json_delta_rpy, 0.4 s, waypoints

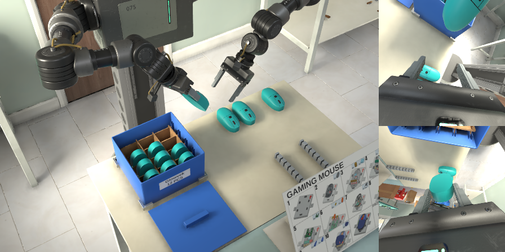R 430 13 1092, -1 55 -84, -90 -37 -23, 54. L 398 165 1016, 0 -57 -82, -92 -31 22, 79. Base. Camera 1392 -441 2078, -62 29 -73, 44 90 -2

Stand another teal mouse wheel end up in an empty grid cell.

{"right": {"position": {"x": 11.3, "y": -33.5, "z": 0.0}, "rotation": {"roll": -13.8, "pitch": -9.0, "yaw": 23.6}, "grip": 0.40}, "left": {"position": {"x": -13.5, "y": 17.8, "z": -30.0}, "rotation": {"roll": 14.7, "pitch": 9.4, "yaw": 24.1}, "grip": 0.61}, "base": {"forward": -0.6, "left": 0.0, "turn_left": 0.0}}
